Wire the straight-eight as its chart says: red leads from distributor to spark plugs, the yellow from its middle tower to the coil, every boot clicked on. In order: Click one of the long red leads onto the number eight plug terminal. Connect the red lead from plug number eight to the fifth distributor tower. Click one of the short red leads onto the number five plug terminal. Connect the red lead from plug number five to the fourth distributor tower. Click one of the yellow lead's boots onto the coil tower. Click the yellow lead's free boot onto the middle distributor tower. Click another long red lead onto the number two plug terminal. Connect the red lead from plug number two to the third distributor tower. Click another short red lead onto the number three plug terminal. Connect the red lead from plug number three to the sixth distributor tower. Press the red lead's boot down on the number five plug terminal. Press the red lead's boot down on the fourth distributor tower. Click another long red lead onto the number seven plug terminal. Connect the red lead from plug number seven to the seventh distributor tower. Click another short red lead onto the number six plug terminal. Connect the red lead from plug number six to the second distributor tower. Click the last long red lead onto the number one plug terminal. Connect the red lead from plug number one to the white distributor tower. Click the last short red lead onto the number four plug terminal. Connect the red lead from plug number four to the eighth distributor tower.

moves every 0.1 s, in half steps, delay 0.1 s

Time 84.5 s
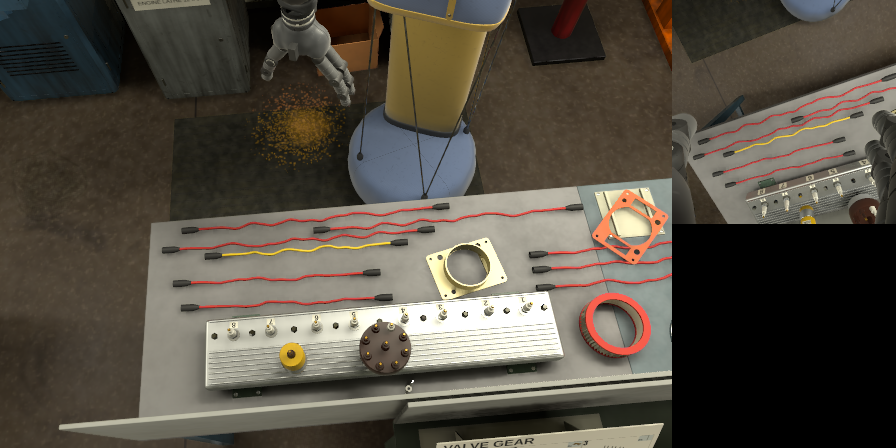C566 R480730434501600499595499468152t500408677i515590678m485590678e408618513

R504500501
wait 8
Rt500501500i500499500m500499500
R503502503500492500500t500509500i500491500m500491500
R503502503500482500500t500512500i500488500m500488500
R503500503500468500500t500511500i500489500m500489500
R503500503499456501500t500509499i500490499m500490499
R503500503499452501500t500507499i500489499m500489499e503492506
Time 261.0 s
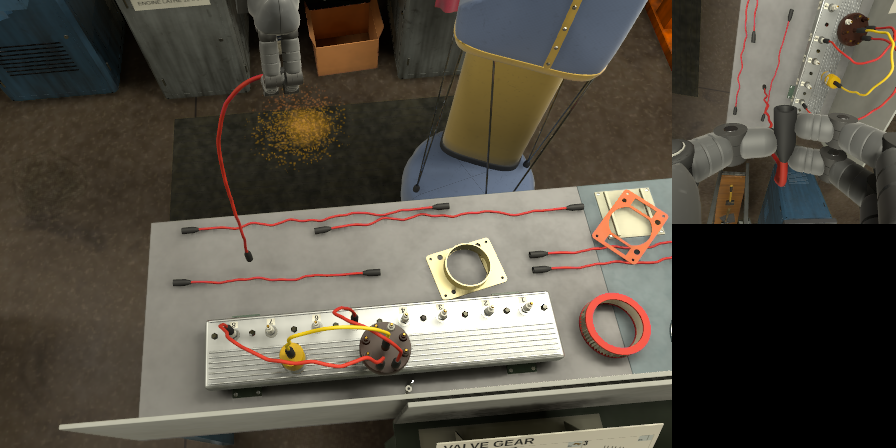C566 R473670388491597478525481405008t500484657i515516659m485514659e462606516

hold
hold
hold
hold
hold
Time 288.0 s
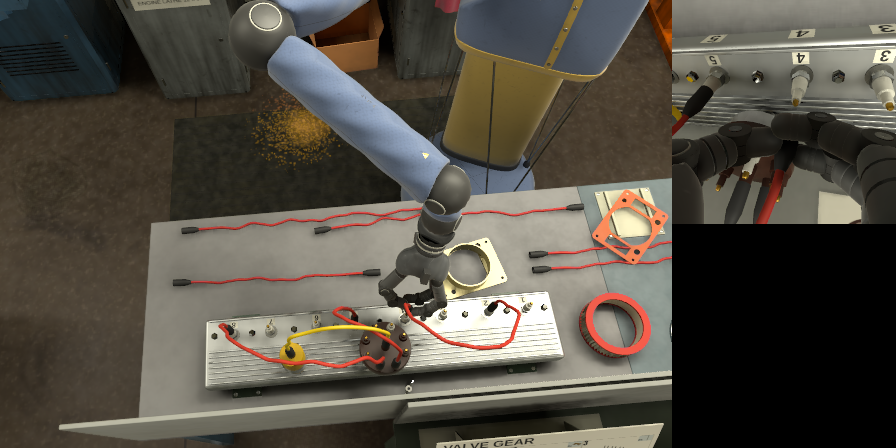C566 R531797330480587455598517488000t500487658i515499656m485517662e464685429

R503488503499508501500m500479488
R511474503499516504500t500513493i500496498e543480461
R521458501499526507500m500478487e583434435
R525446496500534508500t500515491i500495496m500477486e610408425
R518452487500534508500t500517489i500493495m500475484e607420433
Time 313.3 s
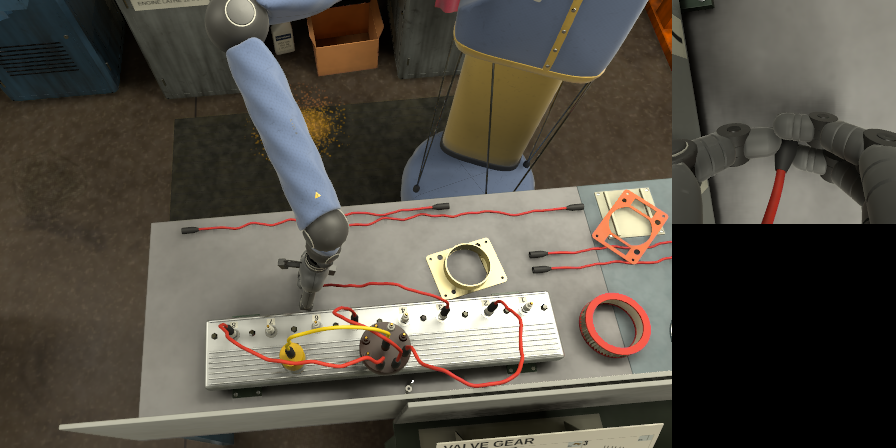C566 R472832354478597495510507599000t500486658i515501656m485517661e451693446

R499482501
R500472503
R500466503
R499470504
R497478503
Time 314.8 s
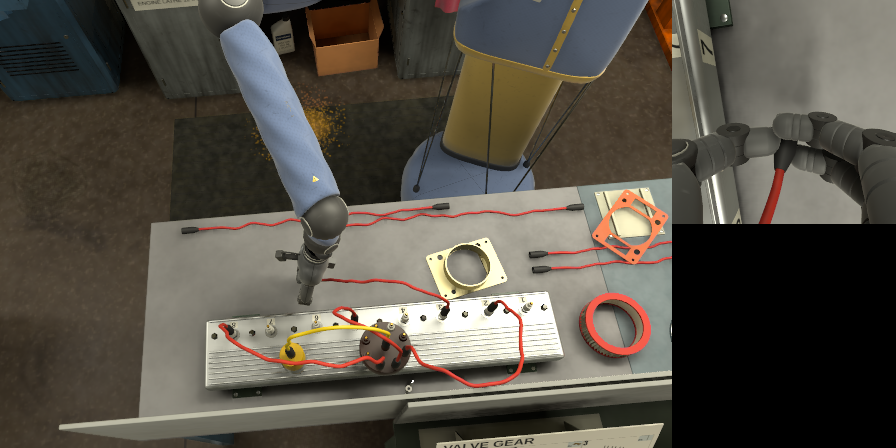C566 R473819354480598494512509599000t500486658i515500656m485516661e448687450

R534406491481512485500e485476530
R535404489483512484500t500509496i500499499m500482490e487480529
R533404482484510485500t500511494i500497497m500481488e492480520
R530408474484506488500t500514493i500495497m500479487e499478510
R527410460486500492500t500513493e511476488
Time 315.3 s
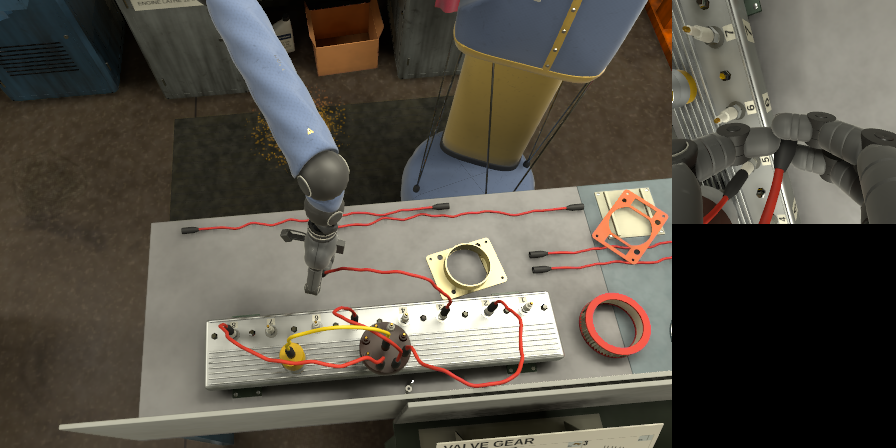C566 R483794349491597479524523594000t500486659i515500656m485516661e443678461

R523416450489494497500t500509496i500499499m500481488e520474473
R520418441489490500500t500507497i500501500m500483489e527470462
R517422439490490502500e530474457
R519434433491488497500t500507497e530484454
R523452426491486492500
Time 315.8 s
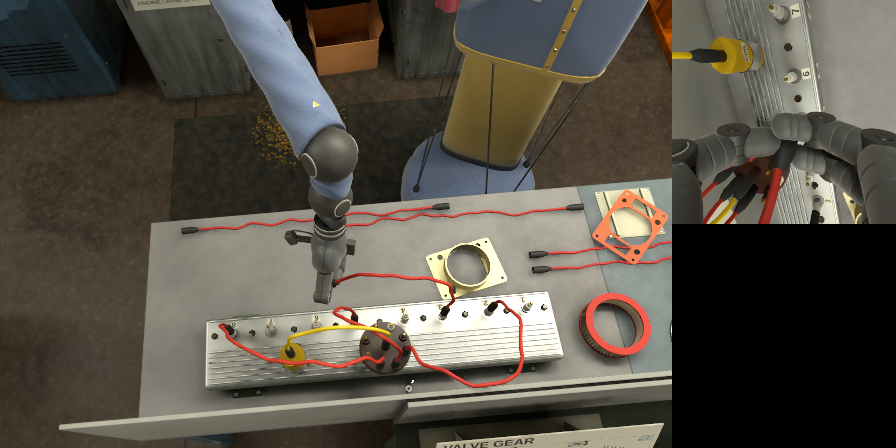C566 R489770334494594468519533592000t500486659i515500656m485516661e446669460

R527476419492482482500t500508496i500499499m500482488
R532498417494480475500t500512493i500498499m500485493
R532518428496482472500t500514491i500496498m500483492
R531532444498488470500t500516490i500495497m500481491
R526540464501494470500t500517489i500493496m500479489
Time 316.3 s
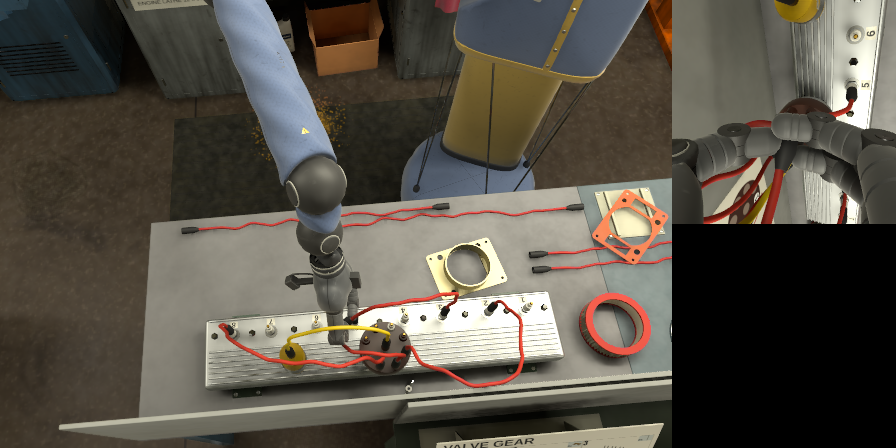C566 R498765312516592464510534593000t500487658i515500656m485517662e452673449

R525548479505496472500t500519487i500492495m500477488
R525554488509498470500
R522558491511500471500t500517489i500494496m500478489
R518550492509500476500t500514492i500496498m500481491
R514536497507500481500t500511494i500499500m500483493
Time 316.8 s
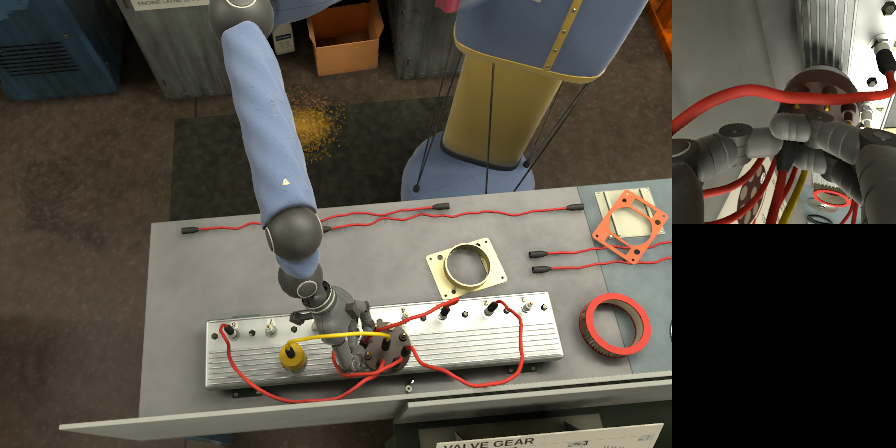C566 R506779304542586471515525596000t500488658i515498656m485517662e455688441

R507518501t500510494m500484493
R502504504500500497500
R499498504
hold
hold
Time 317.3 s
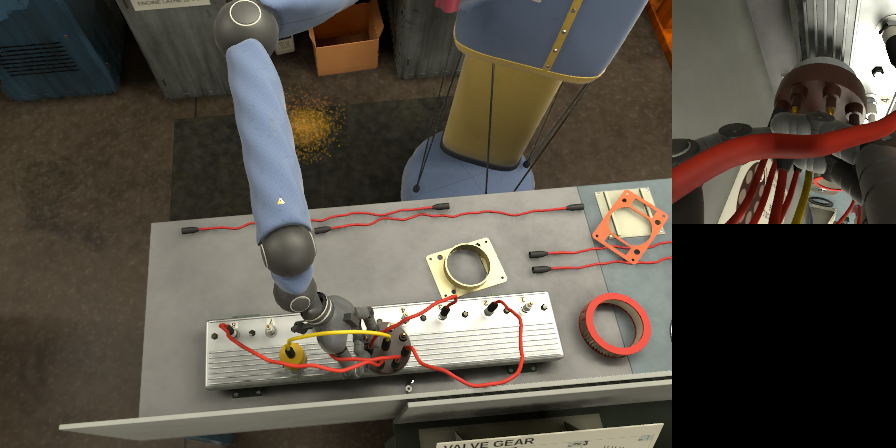C566 R508784303549583474517520596000t500487658i515499657m485517663e456693439

hold
hold
hold
hold
hold
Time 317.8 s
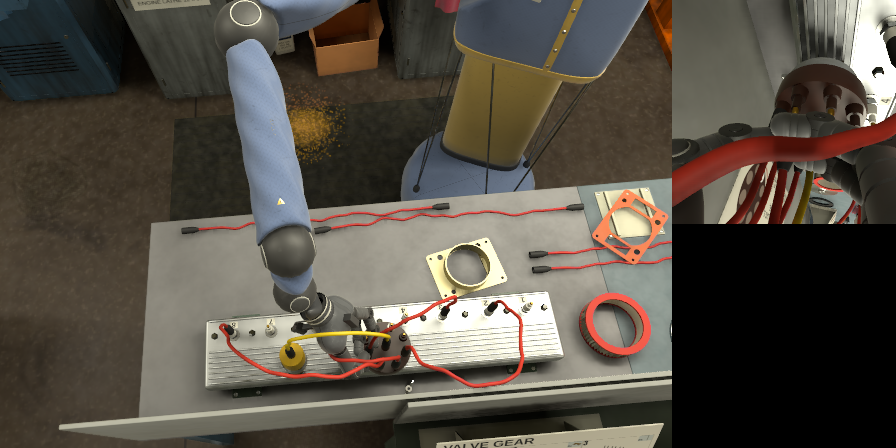C566 R508784303549583474517520596000t500487658i515499657m485517663e456693438

hold
hold
R499502504501500499500
R497506503503500497500
R496510502504500496500
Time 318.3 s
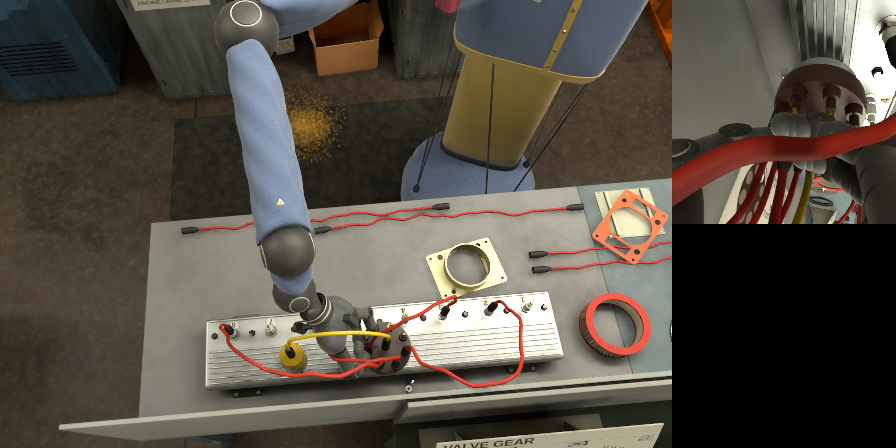C566 R508784303549583474517520597000t500487658i515499657m485517663e456693438

R497510503504500496500
R497510503
R499510504
R502512504
R502512504
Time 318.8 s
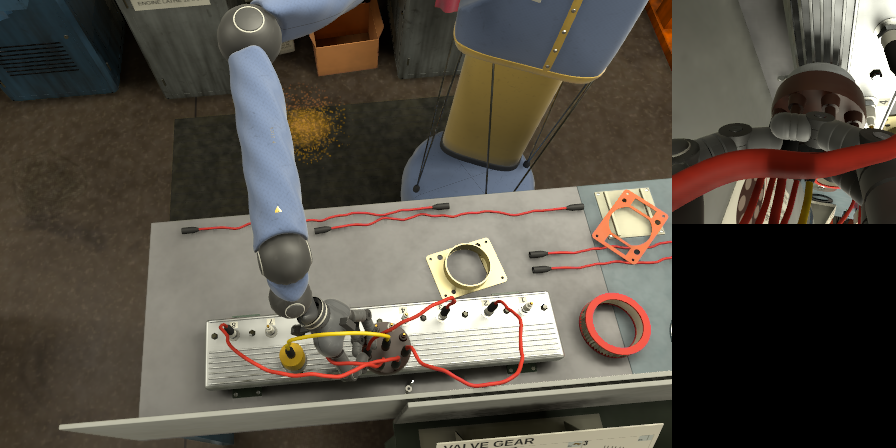C566 R507787303551583476517517597000t500487658i515499657m485517663e457694437

R500512503
R499512504
R499514504t500512493i500497498m500483492
R499514504t500514491i500496497m500481490e523510472
R499500504t500516489i500494495m500478489e519508474
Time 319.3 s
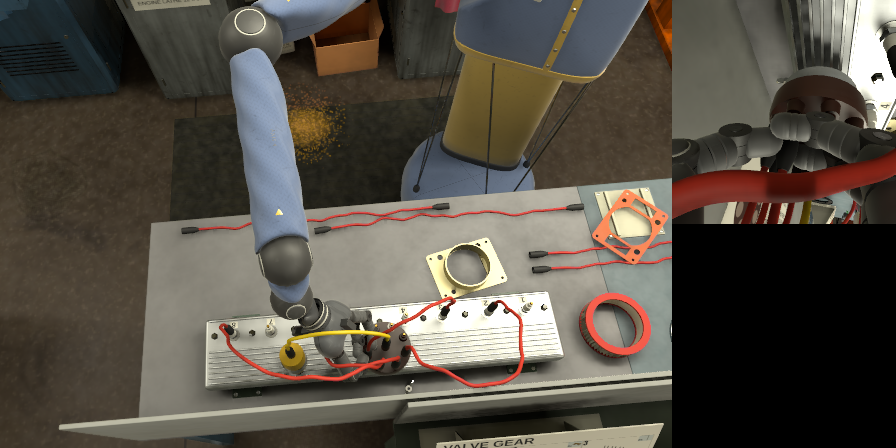C566 R508789303551583476517517597000t500487658i515499656m485517662e457696436

Rt500518488i500492495m500477488
hold
R499496504i500493495
Ri500493495
hold
Rt500519487i500492494m500476487
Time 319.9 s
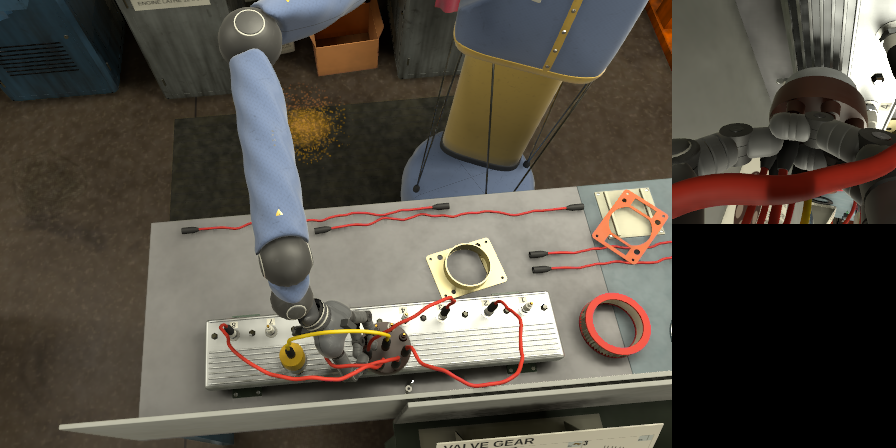C566 R508789303551583476517517597000t500488658i515498656m485517663e457696437

R499502504t500522484i500489492m500473484
R499508504m500472484
R499514504t500521485i500490493m500474485
R499518504t500522484i500489492m500472484
R500522506
R500526506
hold
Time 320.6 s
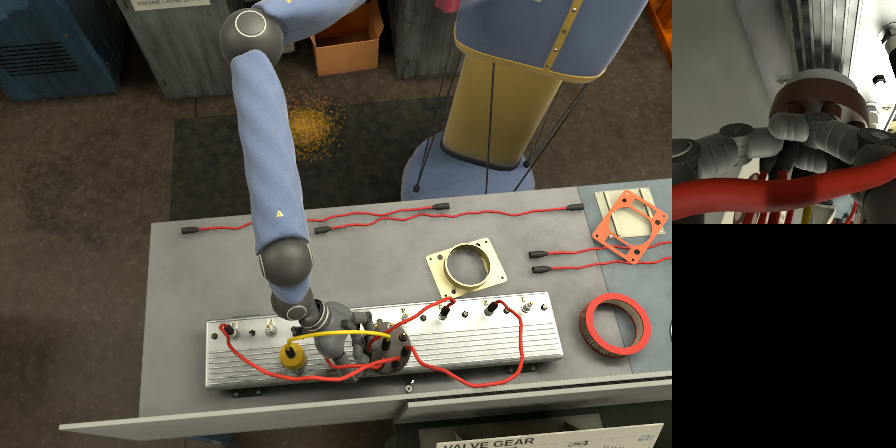C566 R508790303551582476517518597000t500488658i515497656m485517662e457697436

R499520504
hold
hold
R499508507t500521485i500491492m500475486
R499502507t500512492i500501498m500483491
R500500506t500496498i500517502m500498496
